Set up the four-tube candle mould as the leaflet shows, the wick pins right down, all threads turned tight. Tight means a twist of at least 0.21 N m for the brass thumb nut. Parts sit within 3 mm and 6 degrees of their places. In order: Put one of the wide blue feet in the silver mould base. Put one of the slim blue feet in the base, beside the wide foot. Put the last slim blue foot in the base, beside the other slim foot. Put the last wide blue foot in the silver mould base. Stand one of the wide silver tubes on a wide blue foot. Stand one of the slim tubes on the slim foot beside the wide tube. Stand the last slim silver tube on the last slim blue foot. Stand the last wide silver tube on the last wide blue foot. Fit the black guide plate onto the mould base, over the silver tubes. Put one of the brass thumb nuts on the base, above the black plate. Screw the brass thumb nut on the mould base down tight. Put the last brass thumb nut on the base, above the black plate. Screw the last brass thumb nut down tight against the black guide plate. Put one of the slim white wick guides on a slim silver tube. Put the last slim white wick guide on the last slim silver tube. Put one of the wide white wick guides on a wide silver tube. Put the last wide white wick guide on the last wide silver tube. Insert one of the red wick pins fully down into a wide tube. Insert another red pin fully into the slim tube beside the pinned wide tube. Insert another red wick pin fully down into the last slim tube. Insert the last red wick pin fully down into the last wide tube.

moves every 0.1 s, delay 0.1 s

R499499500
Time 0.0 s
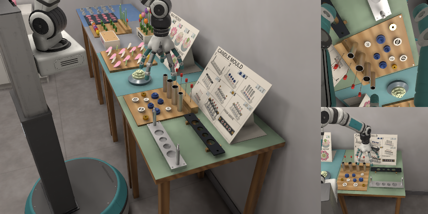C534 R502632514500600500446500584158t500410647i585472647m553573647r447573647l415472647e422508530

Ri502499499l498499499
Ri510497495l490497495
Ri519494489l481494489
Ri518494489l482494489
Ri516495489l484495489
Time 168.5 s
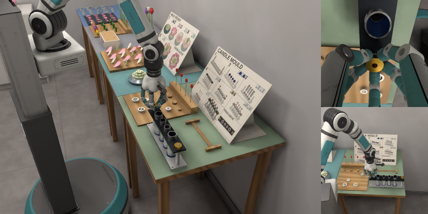C534 R494670503500600500414500551021t500482646i519494646m511515647r489515646l482494646e441522520

R499503500500504499500
R499501500500522499500
R499499500500542500500
R499499500500551500500
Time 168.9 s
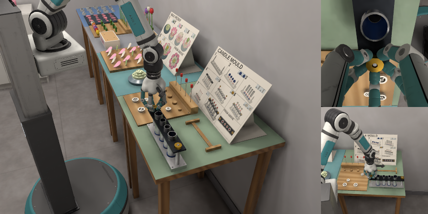C534 R494672503500600500422500562021t500482646i519494646m512515647r489515646l482494646e442523519

R499499501500553500500r506491495l510501495
R499499501500553500500
R499499500500553500500
R499499500500553500500
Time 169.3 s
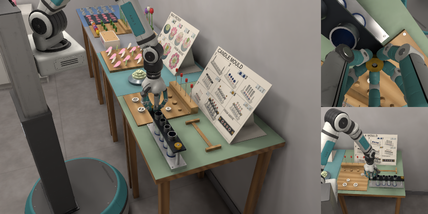C534 R494672503500600500488500599021t500481646i519493646m512515646r489515646l482494646e442523520

R499499501500554500500
R499499501500554500500
R499499500500553500500
R499499500500553500500
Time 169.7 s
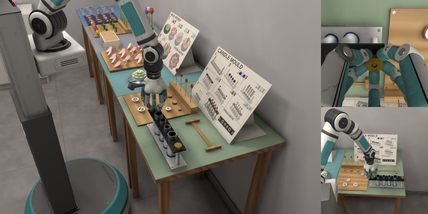C534 R494672503500600500563500577021t500481646i519493646m511515646r489515646l482494646e442523520

R499499501500553500500
R499499501500553500500
R499499500500553500500
R499499500500553500500
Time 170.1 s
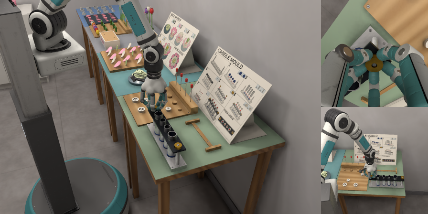C534 R494672503499600500600501509021t500481646i519494646m511515646r488515646l482494646e442523520

R499499501500554499500
R499499501500554499500
R499499501500553500500
R499499501500553500500
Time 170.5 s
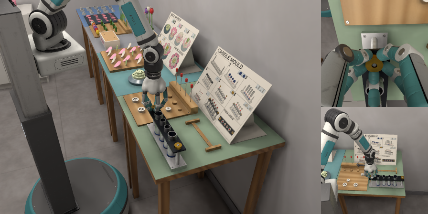C534 R494672503500600500576500435021t500481646i519494646m511515646r488515646l482494646e442523520

R499498501500553500500
R499498501500553499500
R499499501500553499500
R499498501500553500500
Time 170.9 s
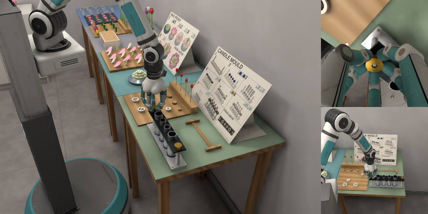C534 R494672503500600500507500400021t500482646i519494646m511515646r488515646l482494646e442523520

R499498501500554500500
R499499501500554500500
R499498501500553500500
R499498501500553500500
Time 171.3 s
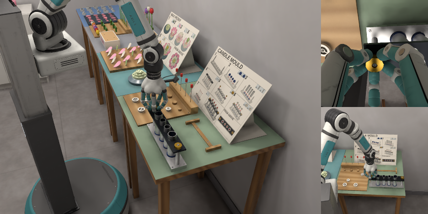C534 R494672503500600500433500426021t500482646i519494646m511515646r489515646l482494646e442523519

R499498501500553499500
R499498501500553499500
R499498501500540500500
R500498500500518500500
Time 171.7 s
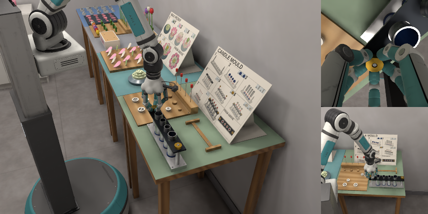C534 R494672503500600500400500495021t500482646i519493646m511515646r489515646l482494646e442523519

R500498500500504500500m491491494r507492494
hold
Rm492491494
R499498501t500504498i495501498m496495497r503496498l505500498
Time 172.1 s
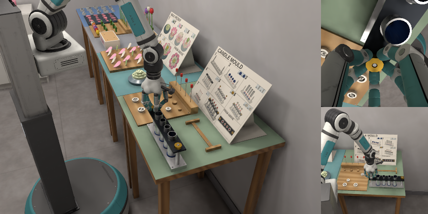C534 R494672503500600500401500512021t500482646i519494646m511515647r489515646l482494646e442523519

Rt500499500i500499500m500499500r500500501l499500500
R499495501m501500500r500501500
R499491500t500499500i501500500
R499491500500486500500m500500499r500501499l499499499
R499495500500465500500t500499500i501500500m500501499r499501500l499499500
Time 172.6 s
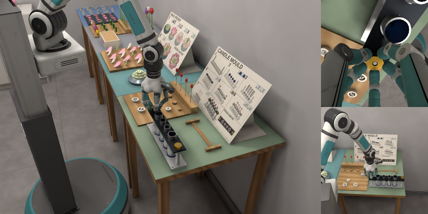C534 R494670503500600500401500512025t500480647i520493646m513516647r488516647l481494646e441522520

R499498500500451500500t500498500m501502500
R499499500500447500500r499501500l499500501
R499499500500447500500r499501500
R499499500500447500500t500499500m500501500
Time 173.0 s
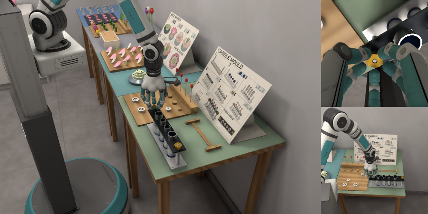C534 R494669503500600500414500450027t500478646i521493646m513517647r487517646l480493646e441521520

R499500500500447500500l499500500
R499500500500447500500
R499499500500447500500
R499499500501447500500
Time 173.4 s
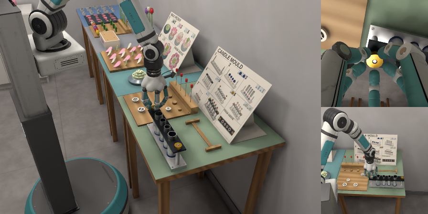C534 R494669503500600500475500403028t500478646i521493646m513518647r487518646l479493646e441521520

R499499500501447500500
R499499500500447500500
R499499500500447500500
R499499500500447500500
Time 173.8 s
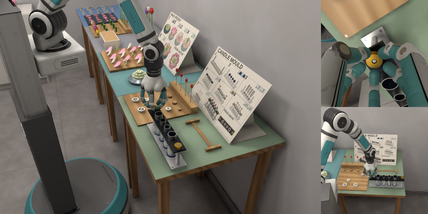C534 R494669503500600500552500415029t500478646i521493646m513518647r487518646l478493646e441521520

R499499500500447500500
R499499501500447500500
R499499500500447500500
R499499500500447500500
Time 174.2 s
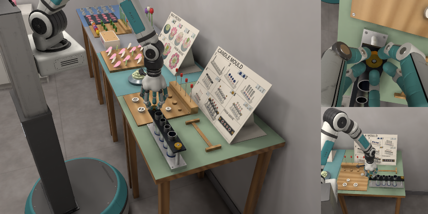C534 R494669503499600500597501477029t500478646i521493646m513518647r487518646l478493646e441521520

R499499500500447500500
R499499500500446500500
R499500500500446500500
R499500500500447500500
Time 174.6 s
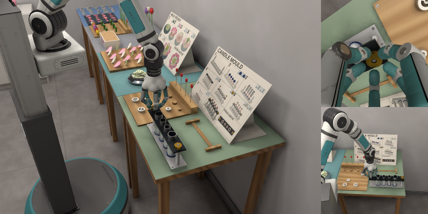C534 R494669503500600500584501554029t500478647i521493646m513518647r487518646l478493646e441521520

R499499500500447500500
R499499500500447500500
R499499500500447500500
R499499500500447500500
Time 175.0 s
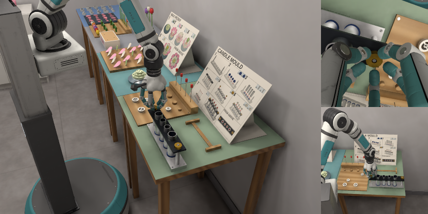C534 R494669503500600500520501598029t500478646i521493646m513518647r487518646l478493646e441521520

R499499500500447500500
R499499500500447500500
R499499500500447500500
R499500500501453500500
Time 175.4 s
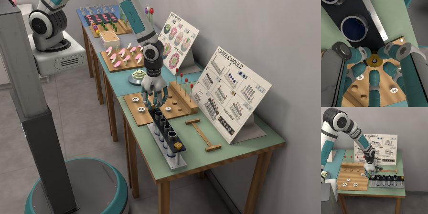C534 R494669503500600499444500583029t500478646i521493646m513518647r487518646l478493646e441521520

R499504500501473500500
R499506500
R499504500
hold
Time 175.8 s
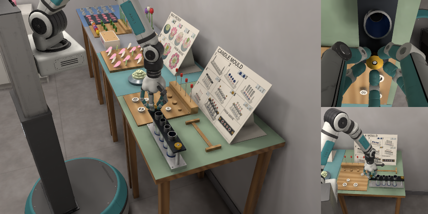C534 R494671503500600500414500551029t500478646i521493646m513518647r487518646l478493646e442522520

hold
R499499500500503499500m499499500
R499499500500509499500t500504500i497501500m497496500r502497500l504501500
R499499500500526500500t500505500i496502500r503496500
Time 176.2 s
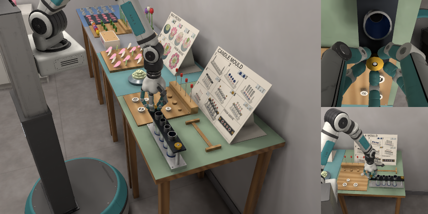C534 R494671503500600500415500553029t500478646i521493646m513518647r487518646l478493646e442523520

R499499500500543500500t500505500m497495500l504501500
R499499501500551500500t500499500i500501500m500500499r500500499l505502500
R499500501500552500500t500502499i498501499m497497498r502497498l502501499
R499500500500553501500t500506497i493503496m494493495r505493496l506502496
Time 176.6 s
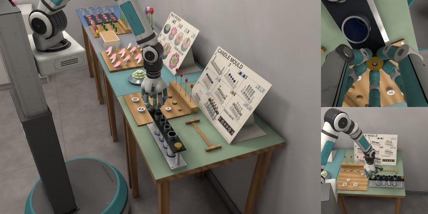C534 R494671503501600500455500589024t500480647i519493647m512516648r488517647l481494647e442522520

R499499500500553501500t500510496i488505494m491490494r507490495l510503494
R499499501500553500500t500510495i487506493m490489493r508489494l512503494
R499499501500553500500m491489493
R499499501500553500500
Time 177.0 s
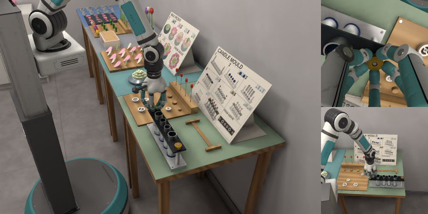C534 R494671503500600500532500595022t500481647i518492646m511515647r489515646l482495646e442523520

R499499501500553500500r508491494
R499499501500552500500l512502494
R499499501500552500500
R499499501500553500500
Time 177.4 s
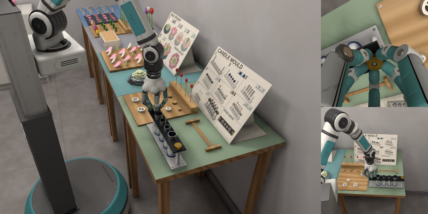C534 R494671503500600500590500544021t500481647i518493646m511514647r488515646l482494646e442523520

R499499501500553500500
R499499501500553500500i489507494
R499499501500553500500
R499499501500553500500
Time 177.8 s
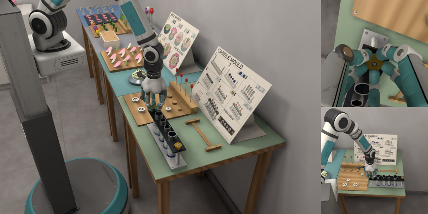C534 R494671503500600500594500467021t500481647i518493646m511515647r488515646l482494646e442523520

R499498501500553500500
R499498501500553500500
R499499501500553500500
R499499501500553500500
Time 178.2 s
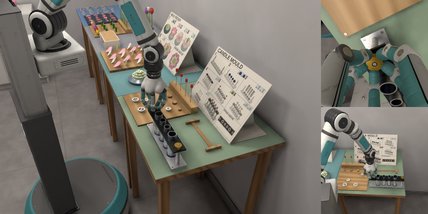C534 R494671503499600500543500410022t500481646i518493646m511515647r488515646l482495646e442523520

R499498500500553499500
R500498500500552499500
R500498501500552500500r509491494l512501493
R499498500500553500500
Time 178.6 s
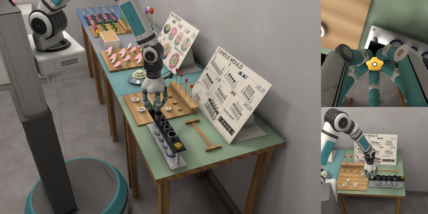C534 R494671503500600500466500406022t500482646i518493646m511515647r488515646l482495646e442523520

R499498500500553500500
R499498500500553500500
R499498500500553500500
R499498500500552500500
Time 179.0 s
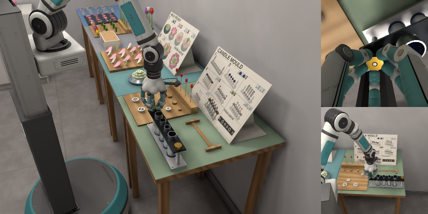C534 R494671503500600500409500458022t500481646i518493646m511515647r489515646l483494646e442523520

R499498500500539500500
R499498501500518500500
Rt500508496i491507494m493491494r507492495l510500495
Rt500506497i492506495m494492495r506494496l508499496
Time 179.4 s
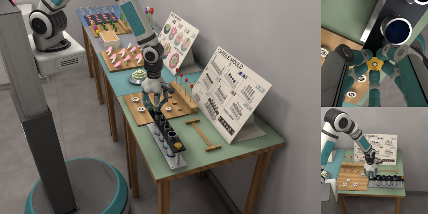C534 R494671503500600500401500512022t500481646i518493646m511515647r489516646l483494646e442523520

R499498500t500507497l509500496
hold
hold
R499497500
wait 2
Rt500505498i493505497m495493497r505495497l507500497
R499496500t500502499i498501499m499498499r501498499l502500499
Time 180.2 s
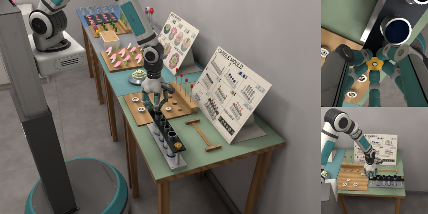C534 R494671503500600500401500511022t500481647i519493646m512515647r489516647l482494646e442523520

R499494500t500499500i501500500m500501500r500501500l499500500
R499492500500497499500
R498493500500478499500t500499500m500500499r500501500l499500500
R498497500500458500500t500498500i502499500m501502500r499501500l498499500
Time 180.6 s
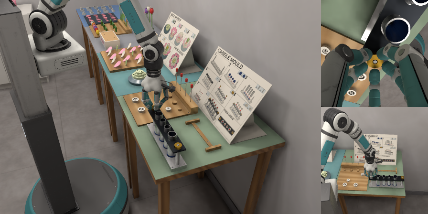C534 R494669503500600500400500506024t500480647i519493647m512516647r488517647l482494646e441522520

R499500500500449500500t500497500m502502500l497499500
R500500500500447500500i502500500r499501500
R499499500500447500500
R499499500500447500500
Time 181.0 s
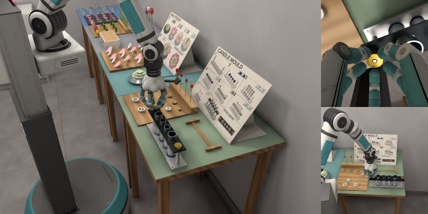C534 R494669503500600500424500435028t500478647i521493647m513518647r487518647l479493646e441521520

R499499500500447500500
R499499500500447500500m500500499
R499499500500447500500
R499499500500447500500
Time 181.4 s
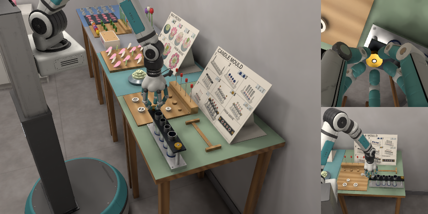C534 R494669503500600500493500400029t500477647i521493647m514518647r487518647l479493646e441521520

R499499500500447500500
R499499500501447500500
R499500500501447500500
R499500500500447500500
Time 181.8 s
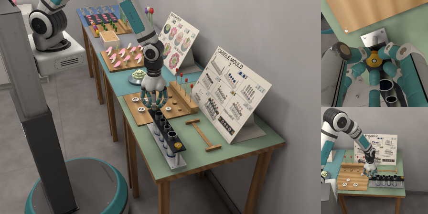C534 R494669503499600500566501425029t500477647i521493647m514518646r487518647l479493646e441521520

R499499500500446500500
R499499501500446500500
R499499500500447500500
R498499500500447500500
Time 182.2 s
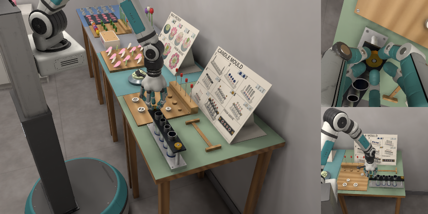C534 R494669503499600500600501496029t500477647i521493647m514518646r487518647l479493646e441522520

R499499500500447500500
R499499500500447500500
R499499500500447500500
R499499500500447500500
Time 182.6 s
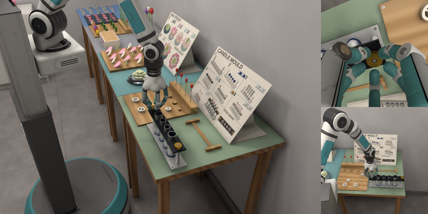C534 R494669503499600500573501568029t500477647i521493647m514518646r487518647l479493646e441521520

R499499500500447500500
R499499500500447499500
R499499500500447499500
R499499500500447500500
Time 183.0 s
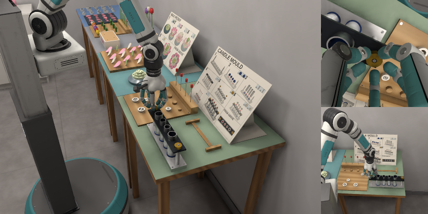C534 R494669503500600500502500600029t500477647i521493647m514518646r487518647l479493646e441521520

R499499500500447500500
R499499500500447500500
R499499500500447500500
R500502500500460500500
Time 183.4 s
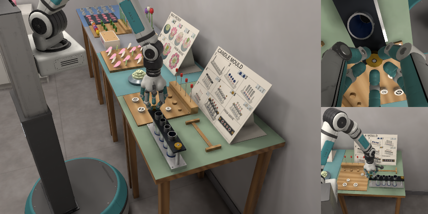C534 R494669503500600500430500572029t500477647i521493647m514518646r487518647l479493646e440521520

R499506500500482500500
R499506500
hold
hold
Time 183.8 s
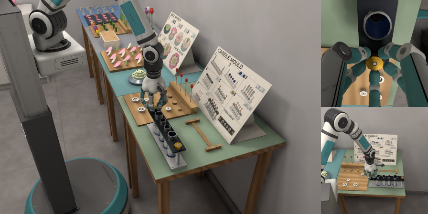C534 R494671503500600500414500551029t500477647i521493647m514518646r487518647l479493646e442522520

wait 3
R499500501
hold
hold
Rt500501499r500499499
R499499500500503500500t500505499i496501500m498498500r502496499l503501500
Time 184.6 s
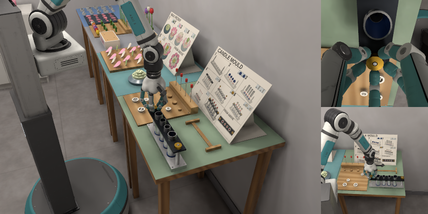C534 R494671503500600500414500551029t500477647i521493647m514518646r487518647l479493646e442523520

R499499500500509500500t500505500i495501500m497497500r503496500l504501500
R499499500500525500500
R498499500500542500500t500499500i500500499m500501500r500501500l504502500
R498500500500551500500i500500499l504502500
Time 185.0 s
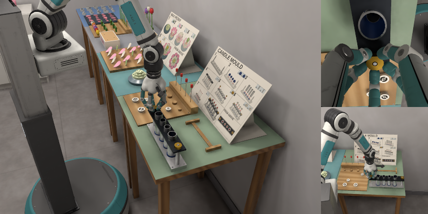C534 R494671503500600500425500566024t500480647i519493647m513517647r489516647l481494646e442523520

R498500500500553500500t500504498i495502498m497497498r503496498l502501499
R499500500500553500500t500509496i491504496m495493496r505491496l507501496
R499499500500553500500t500511495i486506493m492489494r508487493l512502493
R499499500500553500500t500511496i486506493r508487493l513503493
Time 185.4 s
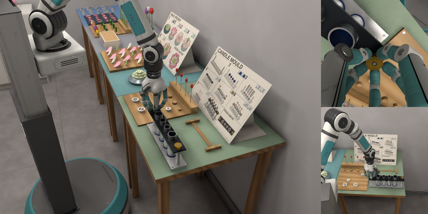C534 R494671503500600500493500600023t500480647i519493647m511516646r489516647l482495647e442523520

R499499500500552500500
R499499500500552500500
R499499500500553500500t500510495l512502494
R499499500500553500500
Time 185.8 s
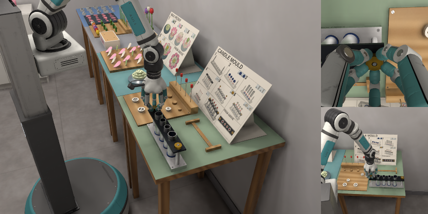C534 R494671503500600500566500576022t500481647i518493647m511515646r489516647l482496646e442523520

R499499501500553500500
R499499501500553500500
R499499500500552500500
R499499500500552500500
